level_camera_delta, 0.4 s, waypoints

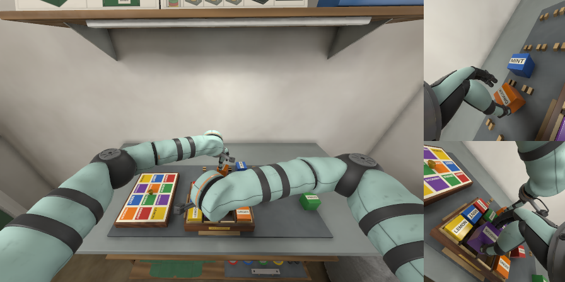R -6 413 264, 1 100 0, 1 0 100, 41, tips 12 10 105, 20 64 105, 5 64 105. L 48 459 489, 0 100 0, -39 0 -92, 58, tips 13 -4 105, 20 -75 105, 6 -74 105. Base. Camera 539, 0 56 83, 100 1 0

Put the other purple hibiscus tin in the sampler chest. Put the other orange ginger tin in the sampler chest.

R501533501502501498485t500512499i500494499m500494499 L501518499500500500490t500496500i500507500m500507500 B500500500
